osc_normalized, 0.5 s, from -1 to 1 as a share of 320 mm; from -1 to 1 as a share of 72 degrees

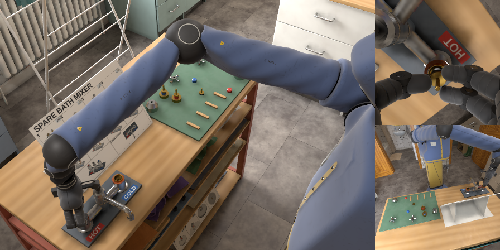R 778 315 88, -1 0 -100, -62 79 0, 10, tips 0 -19 158, 15 14 160, -15 14 160. Base. Camera 175 694 1192, 33 -58 -74, -88 -48 -1

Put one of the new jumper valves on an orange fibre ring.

[-0.001, -0.003, -0.036, -0.002, 0.004, -0.004, 1.00, 0.000, 0.000, 0.000, 0.000, 0.000, 0.000, 0.000, 0.000, 0.000, 0.000, 0.000, 0.000]
